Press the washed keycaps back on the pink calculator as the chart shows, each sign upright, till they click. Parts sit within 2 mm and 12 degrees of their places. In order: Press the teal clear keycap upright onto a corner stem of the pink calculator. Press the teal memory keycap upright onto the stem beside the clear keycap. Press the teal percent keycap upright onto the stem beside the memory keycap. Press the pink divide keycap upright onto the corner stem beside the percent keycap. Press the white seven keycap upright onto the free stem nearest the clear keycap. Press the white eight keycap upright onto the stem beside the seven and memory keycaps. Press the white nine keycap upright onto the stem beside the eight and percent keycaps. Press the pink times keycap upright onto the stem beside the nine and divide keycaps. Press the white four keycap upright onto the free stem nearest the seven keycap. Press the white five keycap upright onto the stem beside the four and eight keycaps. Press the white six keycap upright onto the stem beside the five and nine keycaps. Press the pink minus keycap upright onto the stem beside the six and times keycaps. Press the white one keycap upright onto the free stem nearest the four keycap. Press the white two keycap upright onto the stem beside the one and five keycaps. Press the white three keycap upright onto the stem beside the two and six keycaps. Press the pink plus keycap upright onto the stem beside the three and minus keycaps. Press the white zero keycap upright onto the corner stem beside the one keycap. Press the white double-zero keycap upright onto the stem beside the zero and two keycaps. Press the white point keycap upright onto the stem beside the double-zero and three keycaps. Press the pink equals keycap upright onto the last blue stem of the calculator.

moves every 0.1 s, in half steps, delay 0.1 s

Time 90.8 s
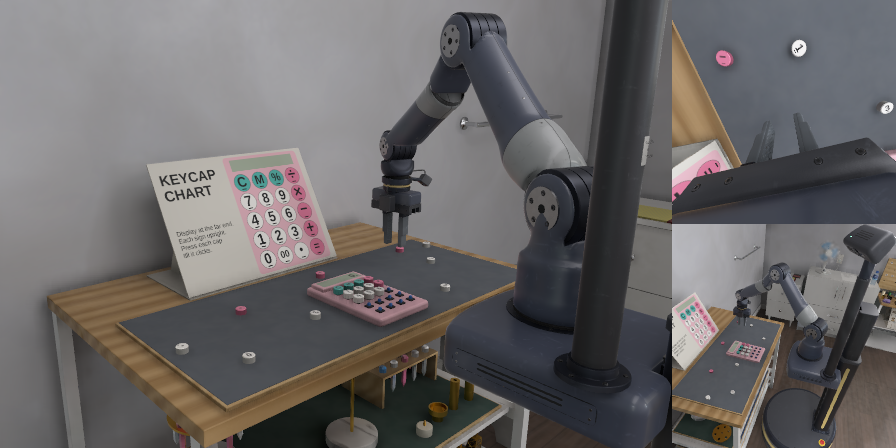C515 R536606593500600499580499440030e561495531

R525512607503454501500
R520510590502462499500
R513506561502474499500
R509504536503484501500
R504500516
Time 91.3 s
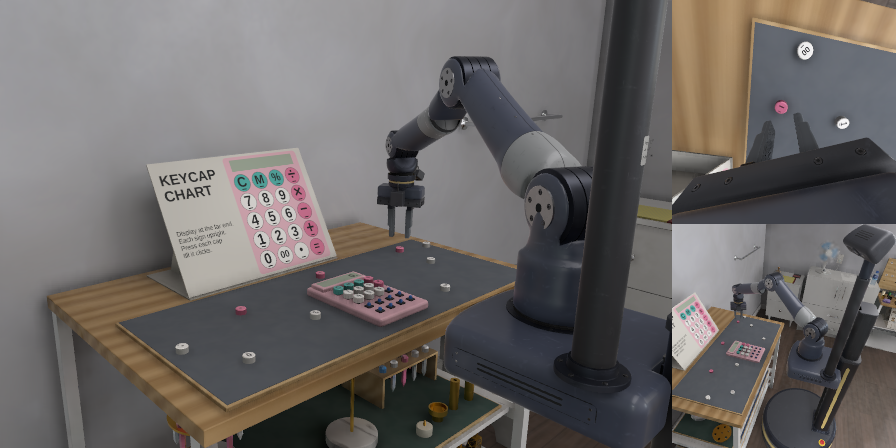C515 R541609613500600500594500466030e563509541

R502500504500498500500
hold
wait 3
R499498498
R496498497
hold
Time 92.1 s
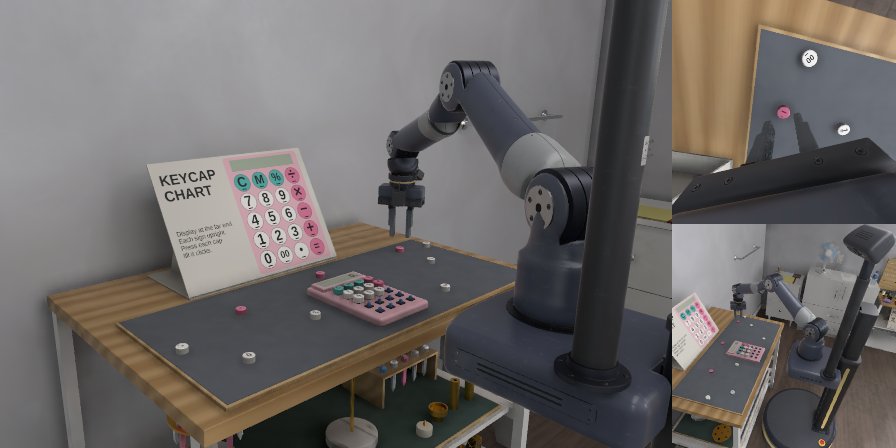C515 R541609615500600500595500468030e563511542

hold
hold
R502510499
R502524499
R501534497
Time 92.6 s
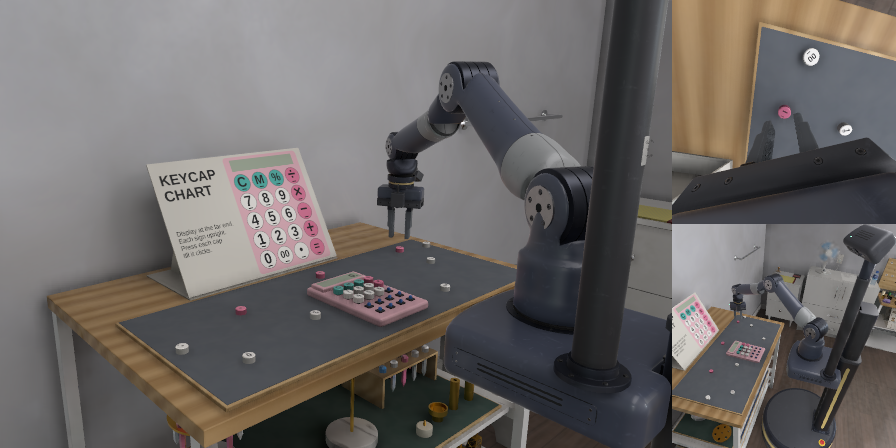C515 R540612615500600500595500468030e563513543

R501536497
R501528497
R502518499500500500470
R502508499
hold
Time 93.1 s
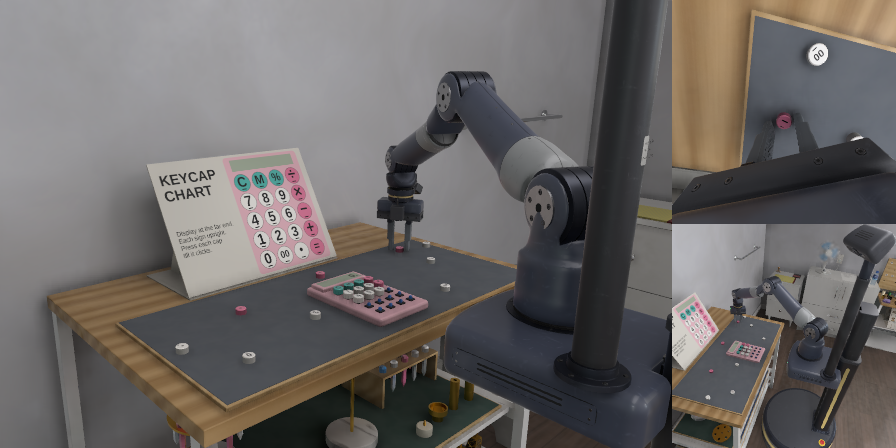C515 R541618615500600500595500468020e563516544

hold
R499496498
R499482498
R500466496500498500500
R498454480500488500500
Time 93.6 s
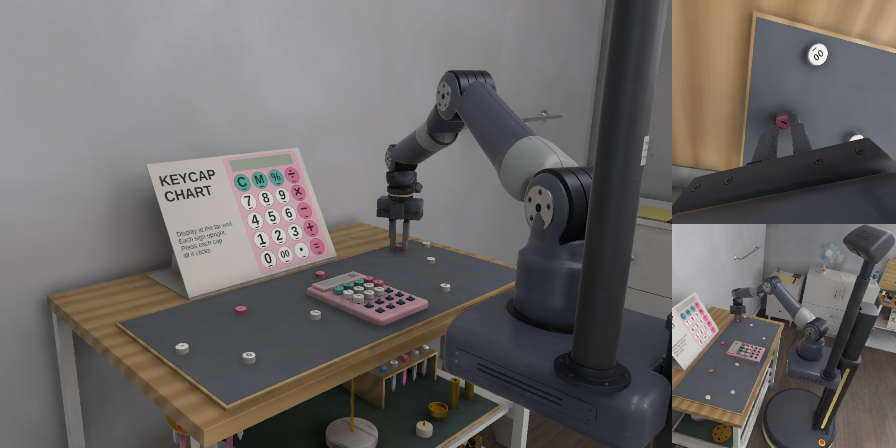C515 R540615614500600500595500468020e563514543

R495450457500474500500
R489454426500454500500
R485466399500436500500
R481482383500424500500
R481492378499422498500
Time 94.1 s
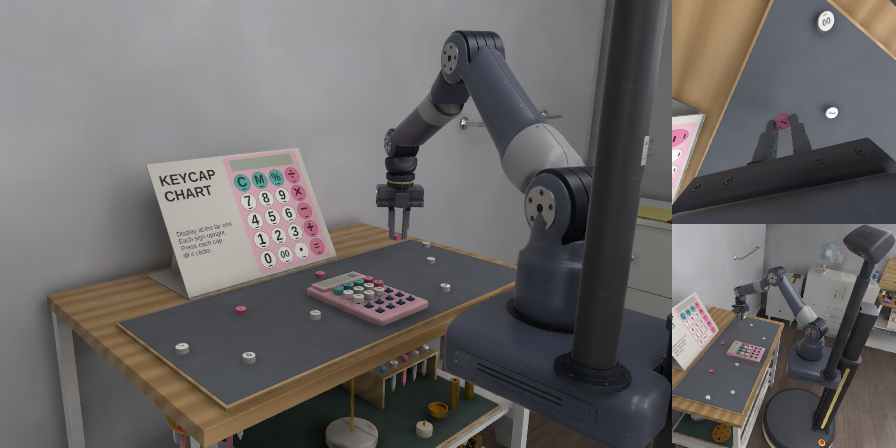C515 R537605593500600501599500516020e562494530

R482496380497422499500
R482498380498422501500
R482500380498422501500
R481502378500422500500
R479502379500422500500
